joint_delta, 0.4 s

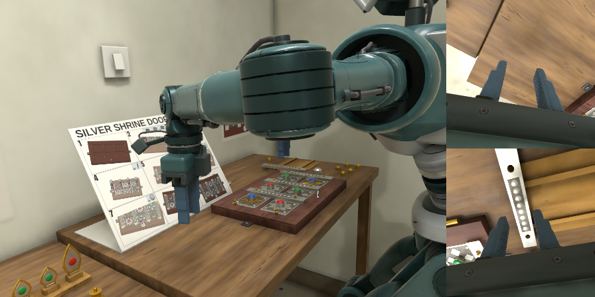R joints 87 53 -98 99 -94 80 -134, 472 -262 70, 0 0 -100, 1 -100 0, 36. L joints 82 92 -87 121 -92 86 -131, 330 410 113, 0 0 -100, 34 -94 0, 40. Torso joints 349. Base. Camera -88 834 359, 60 -77 -21, -80 -60 -5

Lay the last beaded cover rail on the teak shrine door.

R463488488480474462498500 L500500500500500500500500 B500500500
